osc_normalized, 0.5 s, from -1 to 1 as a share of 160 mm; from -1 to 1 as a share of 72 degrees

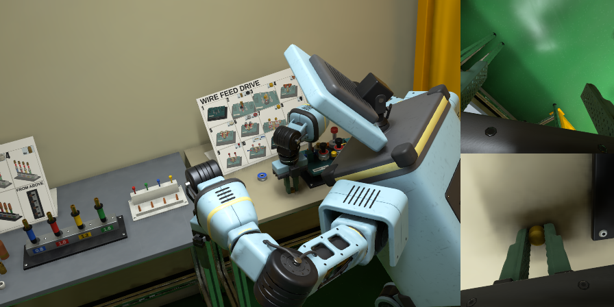R 462 -115 13, 0 0 -100, -60 -80 0, 18. L 373 421 248, 0 0 -100, 0 100 0, 110. Base. Camera -249 1123 1118, 51 -67 -54, -84 -53 -14

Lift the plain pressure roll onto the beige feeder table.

[0.000, -0.001, 0.066, 0.000, 0.000, 0.000, 0.49, 0.000, 0.000, 0.000, 0.000, 0.000, 0.000, -1.00, 0.000, 0.000, 0.000]
